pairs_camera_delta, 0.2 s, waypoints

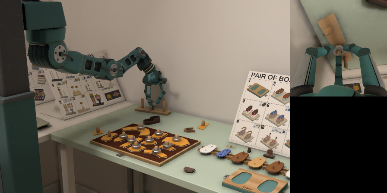R 38 24 1921, 2 96 27, -99 5 -11, 28, tips 0 -23 153, 19 11 152, -19 11 152. Base. Camera 1349, -1 -96 -27

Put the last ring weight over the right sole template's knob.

position x=-10 y=-47 z=-34 rotation rx=+0.2 ry=-0.2 rz=+0.7 grip=-15 thumb thumb_x=+0 thumb_y=+12 thumb_z=-5 index index_x=-14 index_y=-9 index_z=-7 middle middle_x=+13 middle_y=-7 middle_z=-6 | base forward=-1 left=+0 turn_left=+0.0
